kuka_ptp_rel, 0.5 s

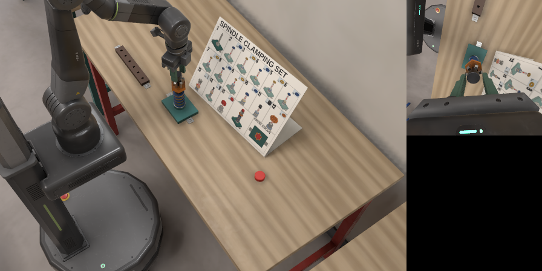R joints -1 19 103 0 58 67, 435 -58 1044, 0 0 -100, 91 41 0, 38. Torso joints 499. Base. Camera -72 -977 2249, 30 46 -83, 83 -55 0

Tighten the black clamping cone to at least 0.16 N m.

PTP_REL {A1 -0.10, A2 0.04, A3 0.01, A4 -0.02, A5 -0.10, A6 -58.77}
